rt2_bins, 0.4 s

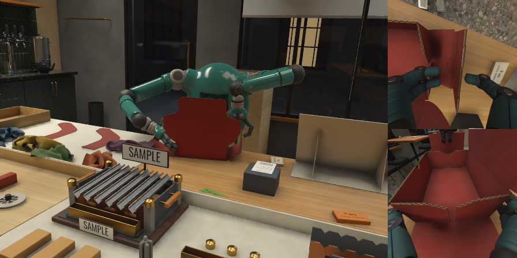R 485 -114 44, -2 90 -43, 100 2 0, 126, tips 0 -93 133, 12 93 134, -12 89 137. L 466 169 97, -1 12 -99, -6 99 12, 40, tips 0 29 130, 12 -27 131, -12 -27 131. Base. Camera 1936 220 530, -95 -18 -26, -19 98 4

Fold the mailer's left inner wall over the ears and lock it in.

0 128 128 128 128 128 128 0 128 128 128 128 128 128 128 128 128 128 125 162 126 128 131 175 128 128 128 128 128 128 128 128 128 128 128 128
